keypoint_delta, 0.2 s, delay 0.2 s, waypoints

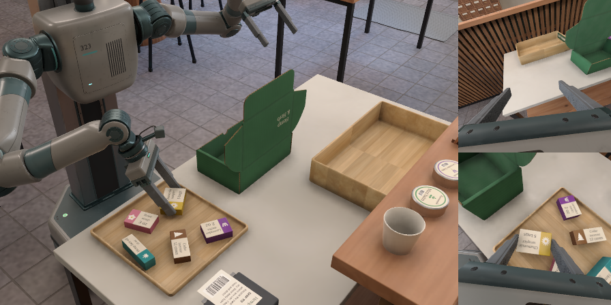R -155 895 971, 47 88 -3, -7 0 -100, 83. L 173 719 1617, 54 57 -61, -78 7 -62, 128. Base. Camera 927, 0 61 80, 100 1 0

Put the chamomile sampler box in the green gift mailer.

R550420540510500479484500493 L500500500500500501500500501 B499501500
